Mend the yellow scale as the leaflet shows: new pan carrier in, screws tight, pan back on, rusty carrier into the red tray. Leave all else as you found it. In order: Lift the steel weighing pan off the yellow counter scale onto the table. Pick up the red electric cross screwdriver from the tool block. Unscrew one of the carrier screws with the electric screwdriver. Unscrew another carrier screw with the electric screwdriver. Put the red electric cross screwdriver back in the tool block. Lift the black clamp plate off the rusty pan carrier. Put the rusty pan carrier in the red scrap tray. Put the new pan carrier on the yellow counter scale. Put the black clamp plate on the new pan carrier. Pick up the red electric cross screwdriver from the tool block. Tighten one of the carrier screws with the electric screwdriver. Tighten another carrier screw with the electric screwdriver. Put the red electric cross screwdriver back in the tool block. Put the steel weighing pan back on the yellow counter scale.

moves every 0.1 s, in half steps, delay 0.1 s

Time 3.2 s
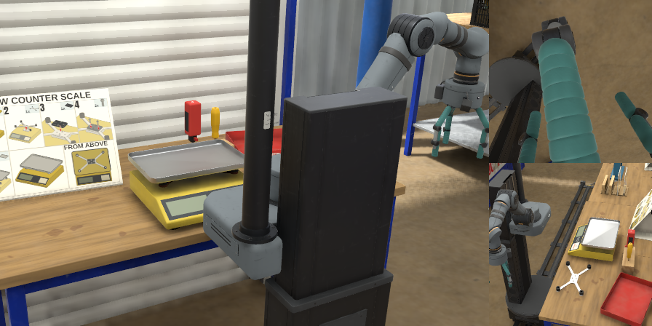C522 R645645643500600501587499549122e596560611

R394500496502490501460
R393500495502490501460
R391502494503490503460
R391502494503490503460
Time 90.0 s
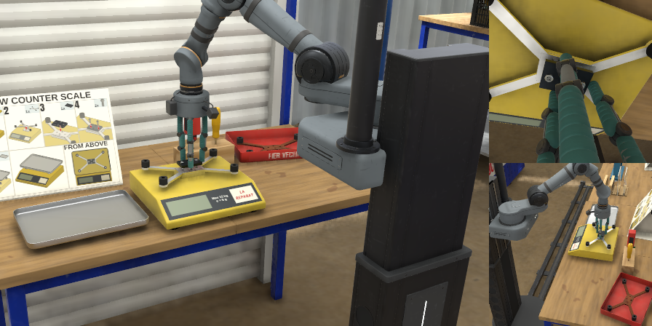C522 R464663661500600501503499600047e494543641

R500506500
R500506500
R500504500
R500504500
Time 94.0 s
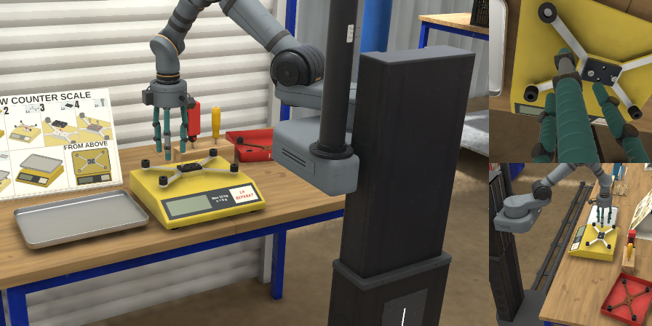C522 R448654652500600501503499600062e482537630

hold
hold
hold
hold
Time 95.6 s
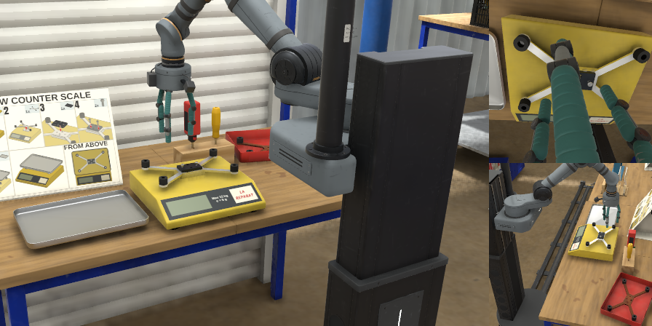C522 R451644669499600502522499598085e488535637

R516456586502528501500
R517456584502528501500
R515456583501526503500
R515456585501526503500
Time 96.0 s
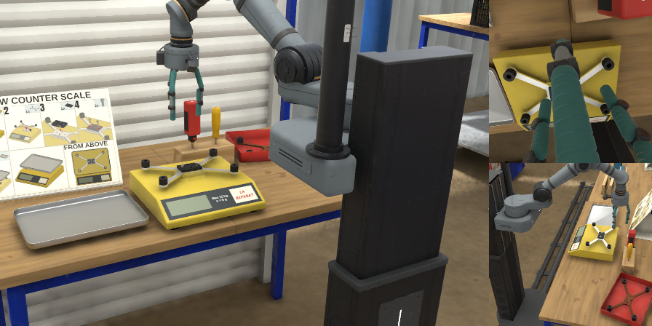C522 R455634688498600502543499590085e494537647

R516460586501528503500
R514476580502526501500
R511496573502522501500
R506516545502514501500
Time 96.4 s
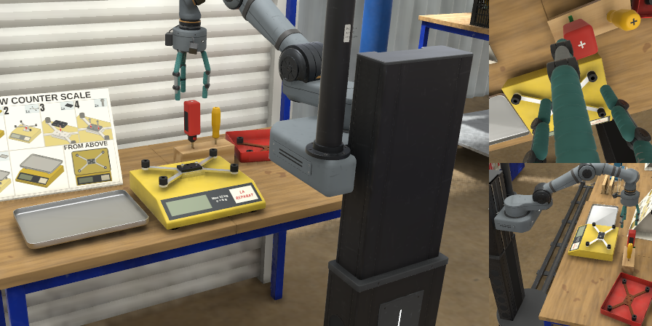C522 R459626706497600503560499580085e497546658

R501528520
R497520503
R498506499502500501500
hold
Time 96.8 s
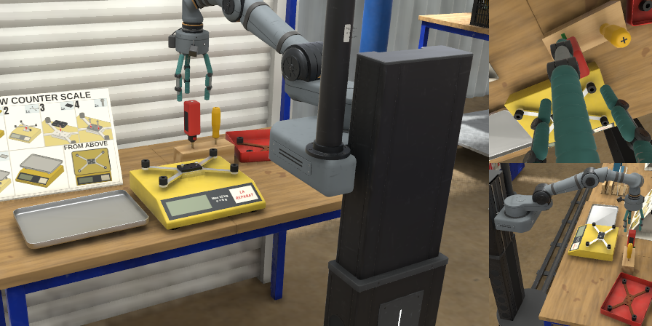C522 R460630712497600503565499576085e497553663

hold
R497520501496498499500
R497542503495498496500
R498562506495498496500
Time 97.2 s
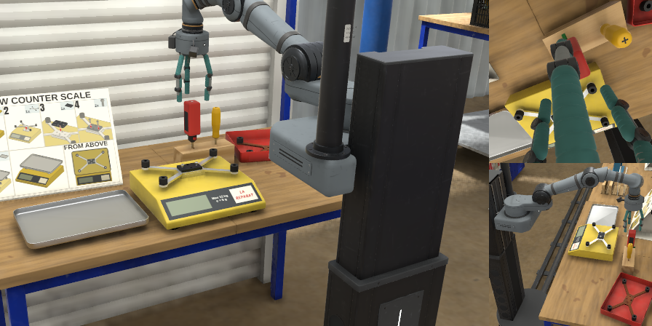C522 R460631712498600503565500576085e497555663

R499570504
R499572502
R498572499500500500500
R500572500
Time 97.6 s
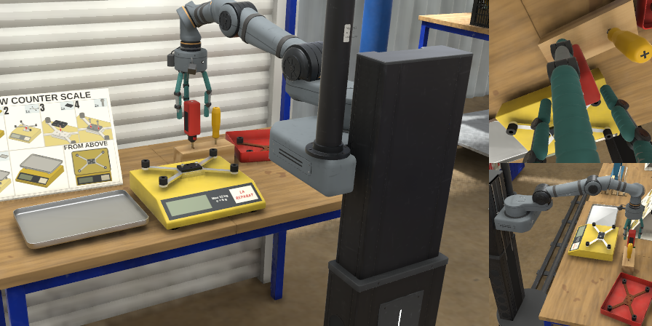C522 R460646713500600500564500576085e495565666

R499568502
R499554502
R499536502
R499518502
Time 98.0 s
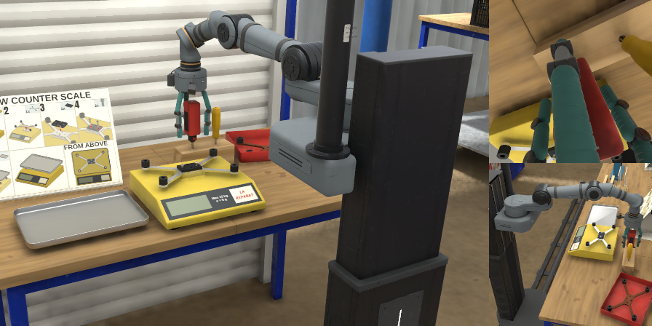C522 R460660713500600500565500576085e494573667

hold
hold
R500498500500500500470
hold
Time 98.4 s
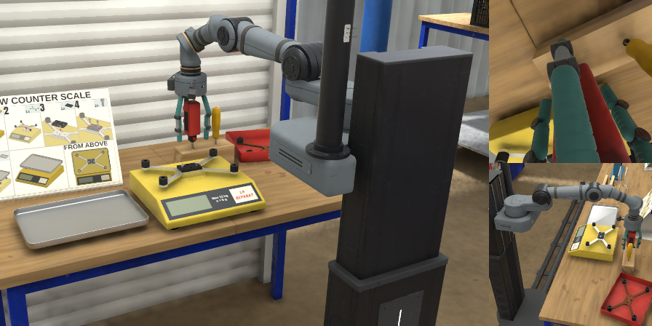C522 R460663713500600500565500576085e494574667

hold
hold
hold
hold
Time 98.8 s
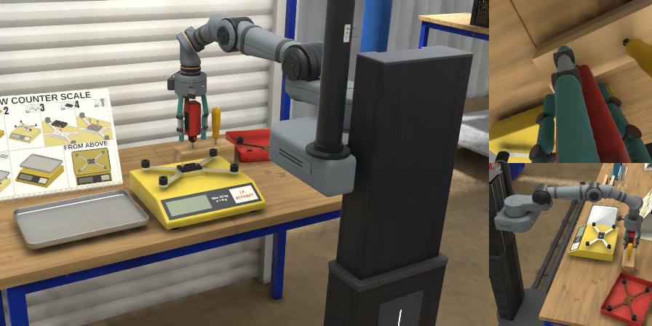C522 R460662713500600500565500576063e494574667

hold
R497502501
R497502501502498501500
R501502503502488501500
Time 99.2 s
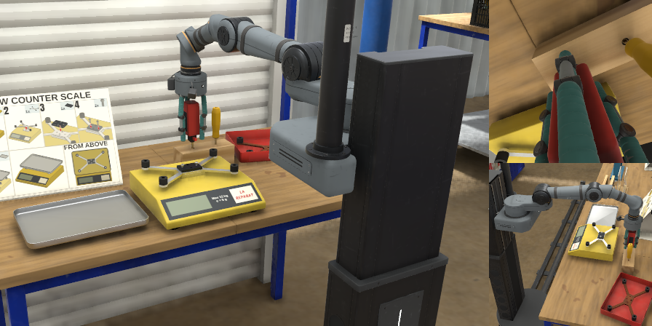C522 R460662713500600500565500576055e494574667

R504500501500476500500
R507500505500470500500
R509500505500472500500
R506500500498484499500
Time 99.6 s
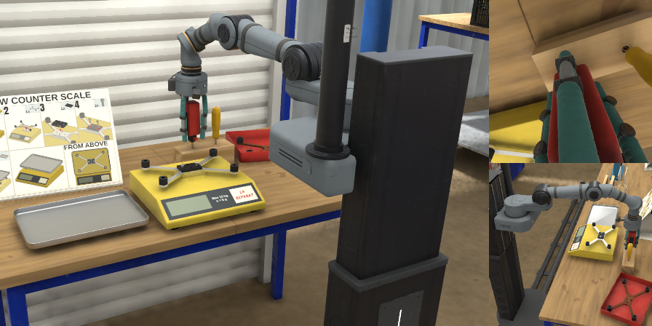C522 R461663713500600501555499584055e495572667

R501500498
R498500499500500500500
hold
hold
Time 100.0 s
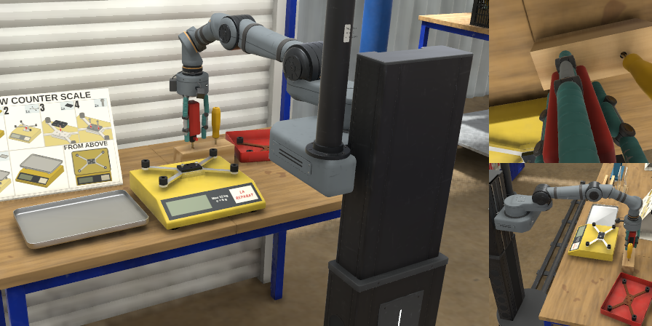C522 R461662714500600500546500589055e495573668

R502500501500500500460
R500502500500500500460
R500500500500500500460
R501500498500500500490
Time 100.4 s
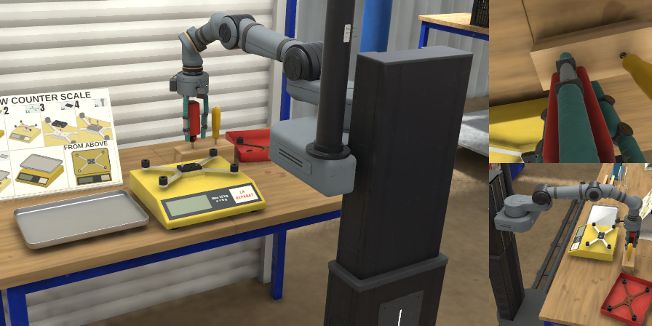C522 R461662714500600501546500589049e495572668

R501500498500500500490
R500500500500500500490
hold
hold
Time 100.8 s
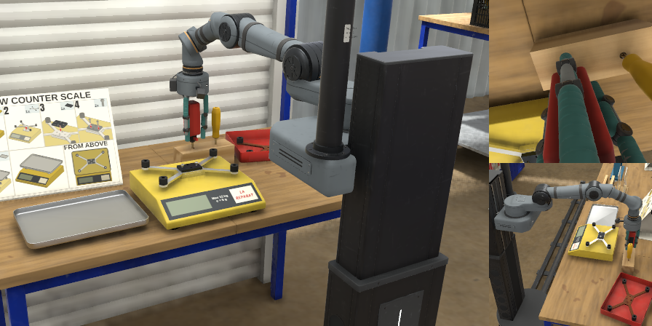C522 R461662714500600501546499589049e495572668

hold
hold
R501478498
R500454500
R500434500
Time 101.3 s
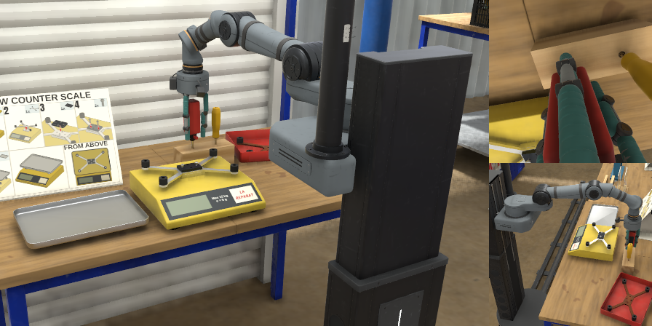C522 R461660714500600501546499589048e495570667

R501428498
R501428498
R501432496498500499500
R503438480
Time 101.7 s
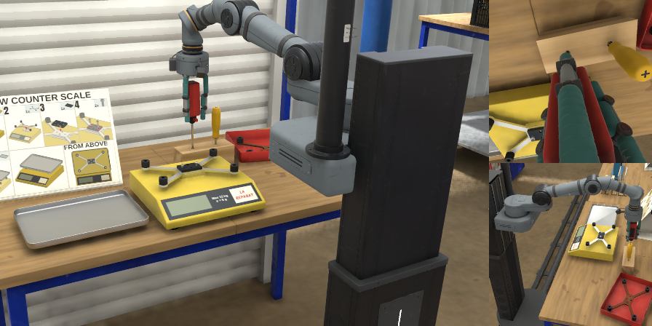C522 R461645713500600501546499589049e496563666

R505446459
R509464431500500500500e499406442
R513484411
R513496400500500500500
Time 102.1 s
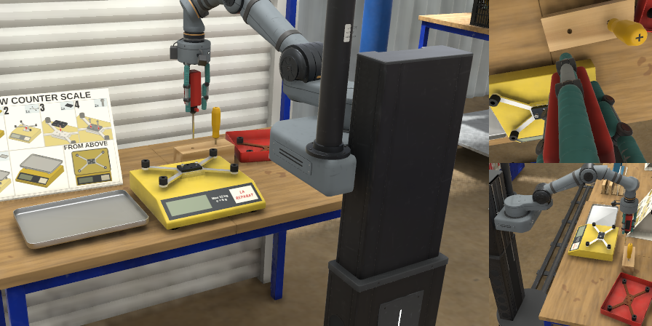C522 R463635703499600500546500589049e498547659

R515498399
R517498399
R515498399
R513498404498500499500
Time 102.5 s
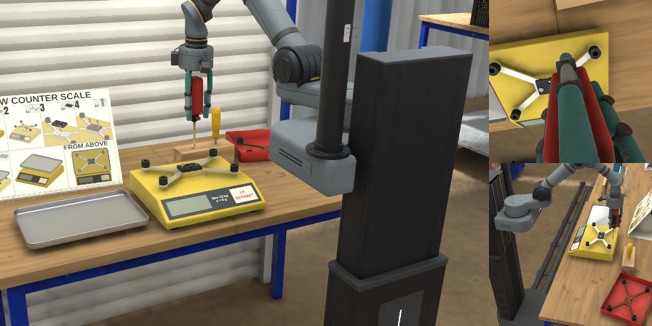C522 R466635681498600501546500589048e499531643

R511498414
R511498433
R508498456
R504498478
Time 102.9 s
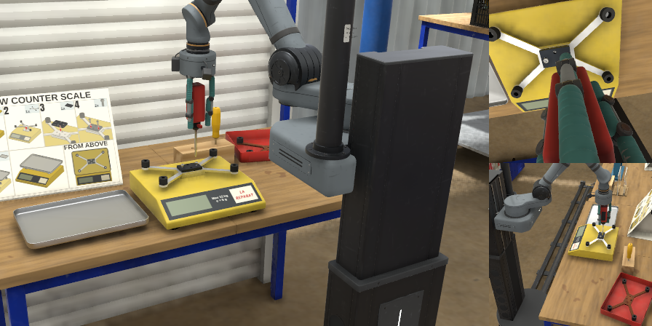C522 R468635664498600501546500589048e500523631

hold
hold
hold
R501500498499500502500
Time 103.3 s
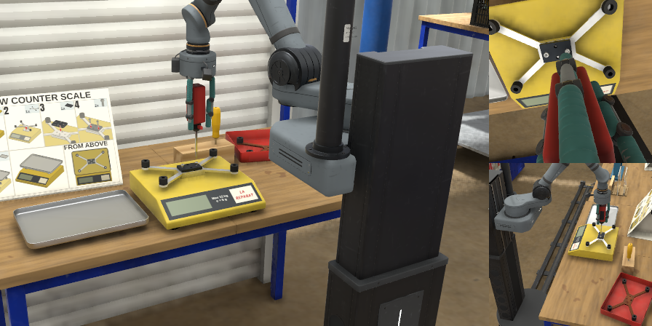C522 R468635662498600500546500589048e500523630

R503502499
R504504501497498501500
R504506501497498501500
R502508501
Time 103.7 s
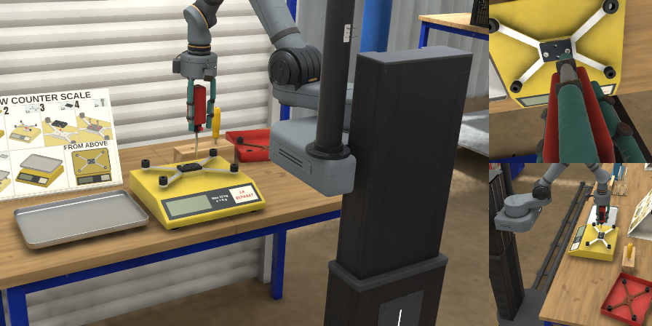C522 R468636662497600499545502589048e500523631

R501508498
R501506498
R500506500
R500506500
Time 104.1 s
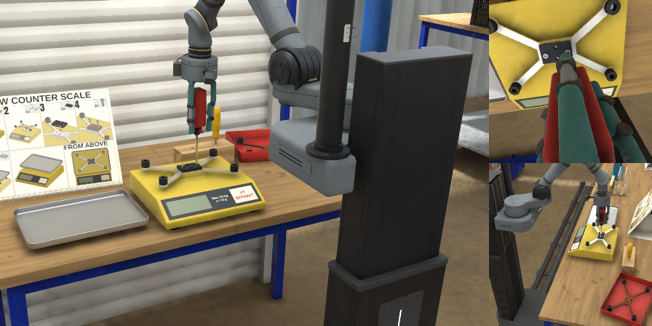C522 R468638662497600499545502589048e500524632

R501508498
hold
hold
hold
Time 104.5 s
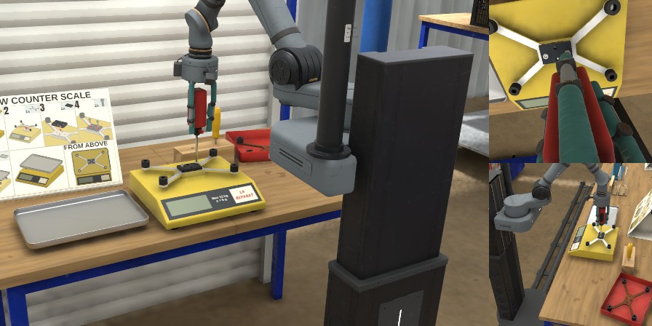C522 R469638662497600500545502589048e500524632

hold
hold
hold
hold
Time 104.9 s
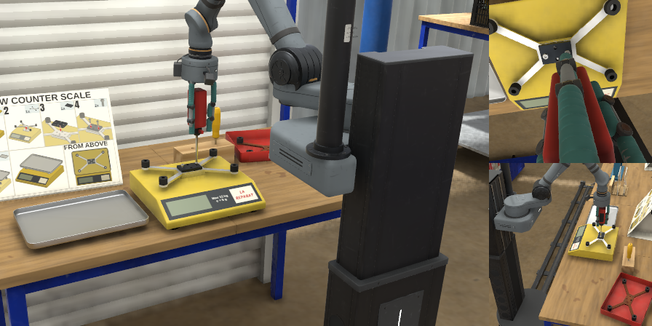C522 R469639662497600500545502589048e500524632

hold
R500508500
R500512500
R500514500
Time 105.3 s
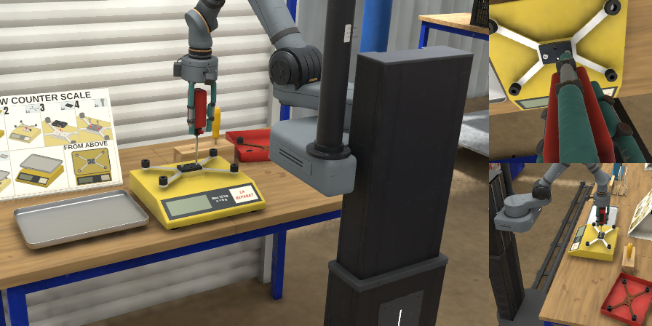C522 R468639662497600499545502589048e500524632

hold
R501516498
hold
hold
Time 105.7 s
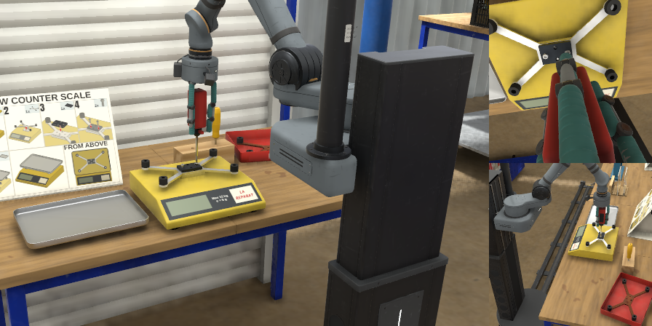C522 R469639662496600500545502589049e499524632

R500516500
hold
hold
R498516499
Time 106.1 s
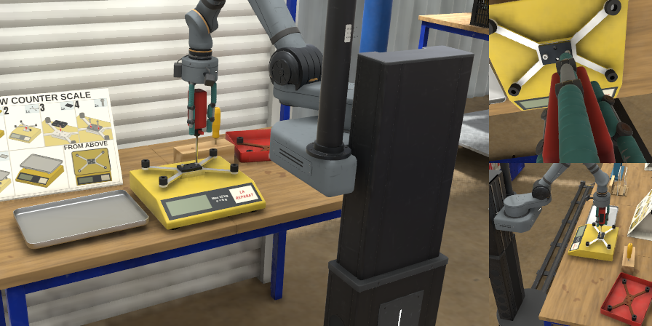C522 R469639662496600500545502589049e499524632

R500516500
hold
hold
R500516500
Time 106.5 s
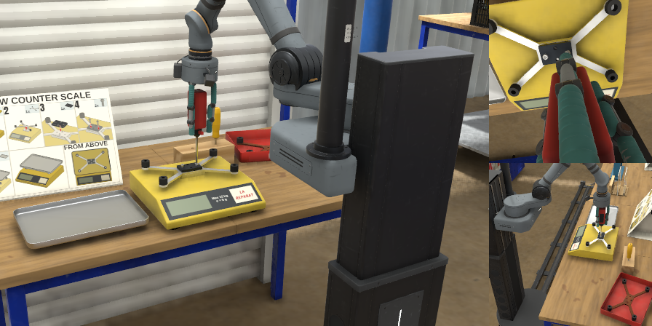C522 R469639662497600500545502589049e499524632

R500516500
hold
hold
R500516500
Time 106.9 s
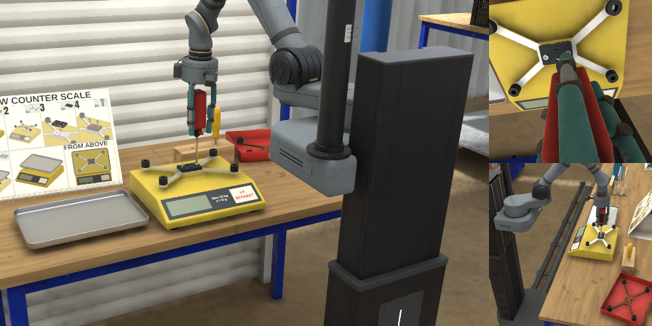C522 R468640662496600499545502589049e499524632

hold
R500516500
R503514499
R503516499
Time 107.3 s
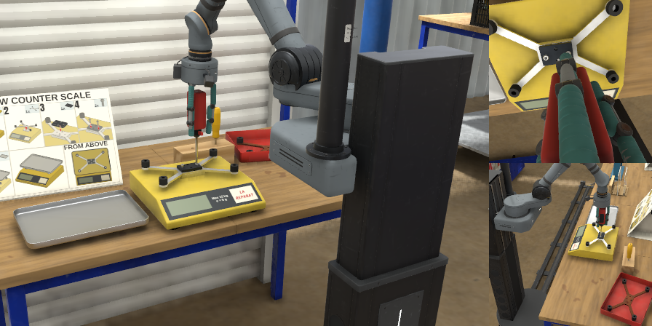C522 R468640662496600499545502589049e499525633

hold
hold
R500516500
hold
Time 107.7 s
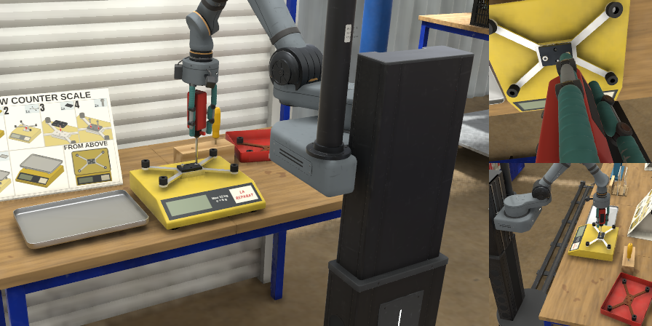C522 R469640663496600501543501590048e499524633

R500516494
R500514494
hold
hold
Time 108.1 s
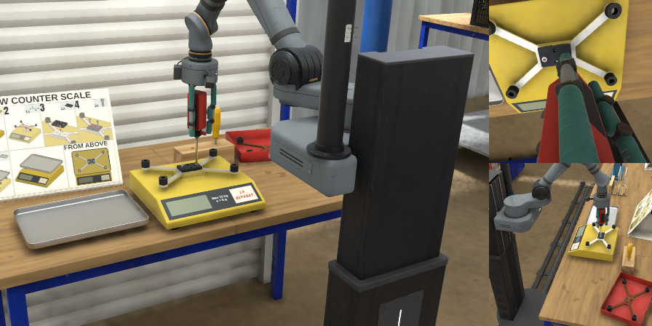C522 R469641663497600501543501590048e499525632

R500508496496494500500
R500502496496486500500
R500494494496488499500
R500486494
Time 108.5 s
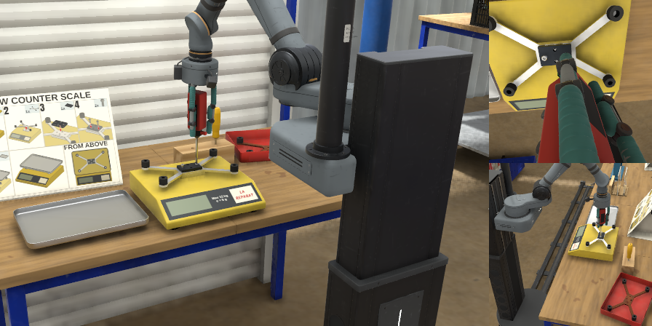C522 R469640663497600500538501593048e499525632

R500478494
R498476499
R490480494498504499500
R477484487498506499500
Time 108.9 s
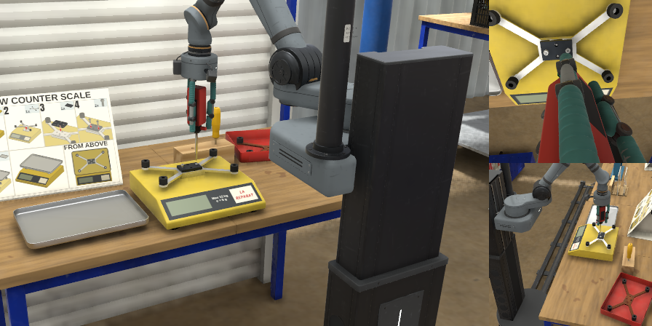C522 R468636662497600499537502593048e500523631

R469490482500506500500
R466498478500508500500
R469500482500508500500
R475500486500506500500
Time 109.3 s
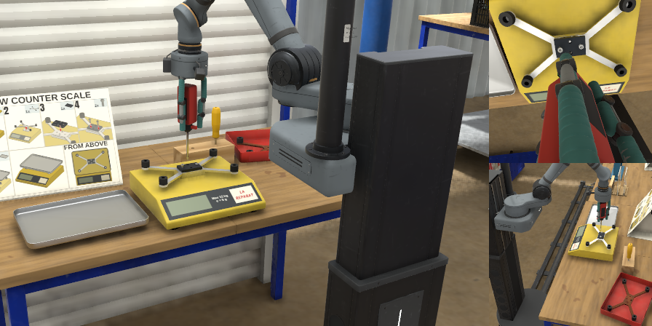C522 R461635658498600498543503590048e497524629

R486500492500504500500
hold
hold
hold
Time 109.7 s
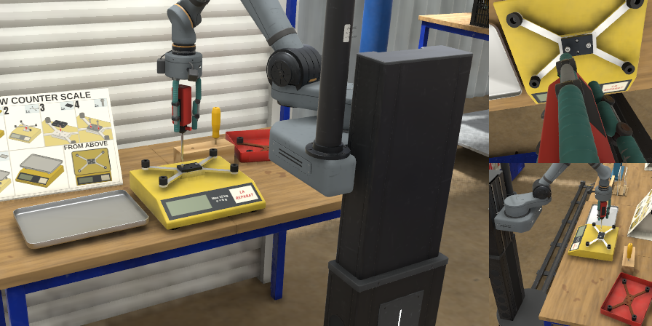C522 R459635656498600498545502589048e495525627

hold
hold
R502502505
R502506511499500502500
R500506511
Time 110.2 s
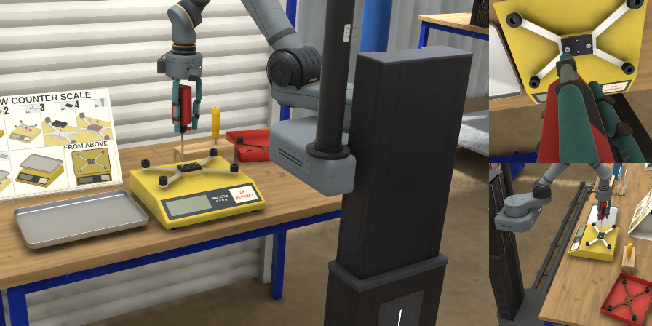C522 R459636657498600498545502589048e495525628

R500506504
R501506498
R501508498
R500508500
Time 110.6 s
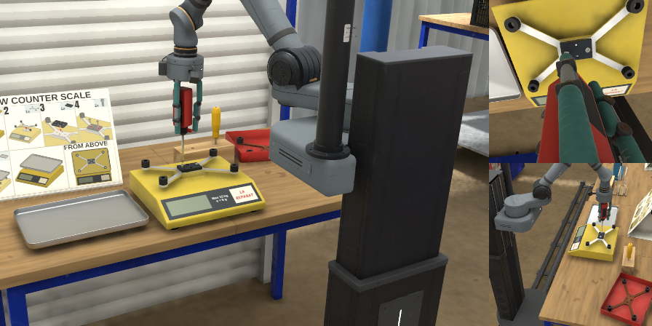C522 R459637658497600498545503589048e495526629

R500508500
R500506500
R501506498
R501508498
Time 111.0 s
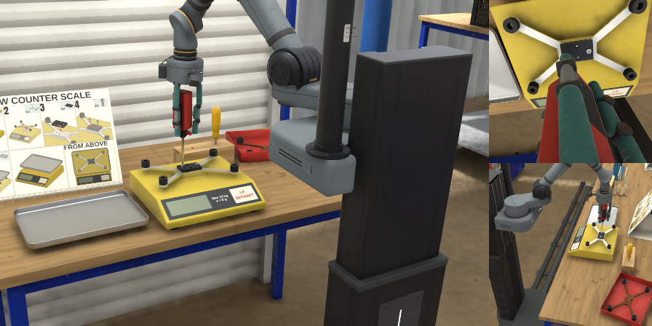C522 R459639658497600498545503589048e494527630

hold
R500508500
hold
hold
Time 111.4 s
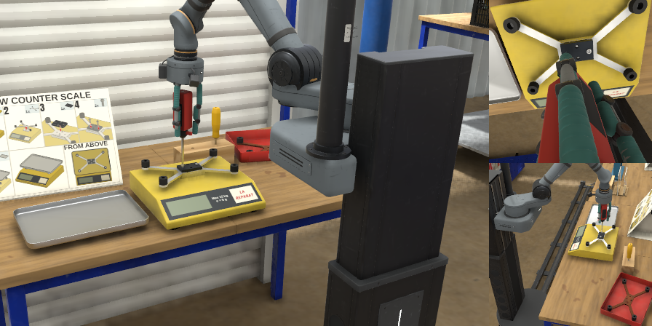C522 R459639658497600498545503589048e494527630

hold
hold
R501510498
R501512498
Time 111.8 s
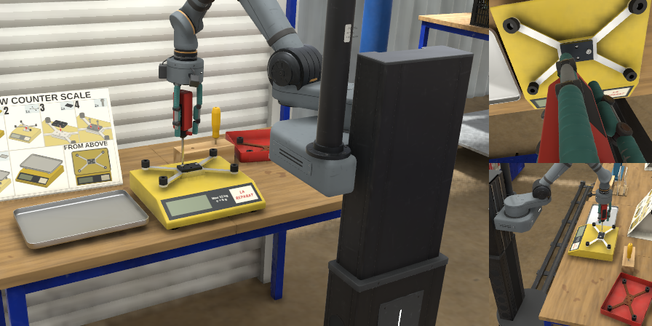C522 R459639658497600498545503589048e494527630

R500514500
R500516500
hold
hold
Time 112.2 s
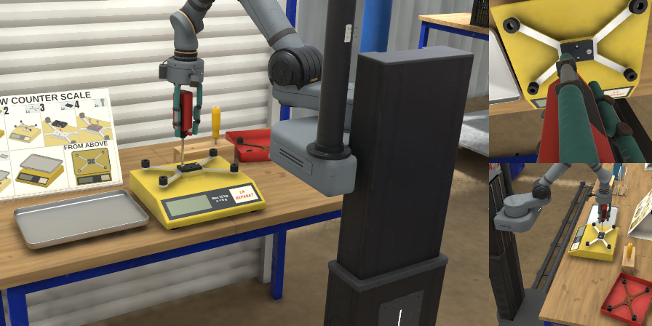C522 R459640658496600498545503589048e494527630

R499516497
hold
R500516500
R500516500
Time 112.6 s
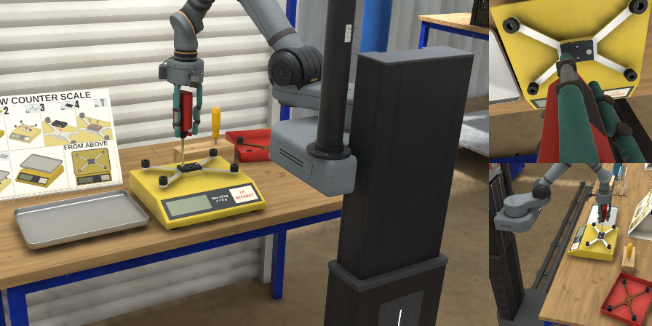C522 R459640658497600498545503589048e494527630

hold
R499516497
R500516500
R501516498
